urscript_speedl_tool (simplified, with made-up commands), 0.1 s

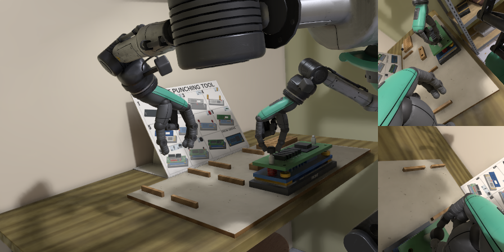R 198 250 930, -3 100 1, -96 -3 27, 8, tips 14 31 124, 15 64 125, 6 45 63, -10 43 56, -22 42 51. L -42 177 740, 0 100 0, -72 0 -69, 48, tips 15 -15 124, 23 -78 125, 7 -78 126, -10 -40 66, -21 -39 59. Base. Camera 1178, -2 18 98, 100 9 0

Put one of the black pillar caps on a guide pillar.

right: speedl(in_tool([0.003, 0.001, 0.019, 0.00, 0.00, 0.00]), a=5)
right: rq_move(255)
right: set_thumb([0.015, 0.000, -0.008])
right: set_index([0.000, 0.000, 0.000])
right: set_middle([0.000, 0.000, 0.000])
right: set_ring([0.000, 0.000, 0.000])
right: set_little([0.000, 0.000, 0.000])
left: speedl(in_tool([0.000, 0.000, 0.000, 0.00, 0.00, 0.00]), a=5)
left: rq_move(127)
left: set_thumb([0.000, 0.000, 0.000])
left: set_index([0.000, 0.000, 0.000])
left: set_middle([0.000, 0.000, 0.000])
left: set_ring([0.000, 0.000, 0.000])
left: set_little([0.000, 0.000, 0.000])
set_base([0.000, 0.000, 0.00])
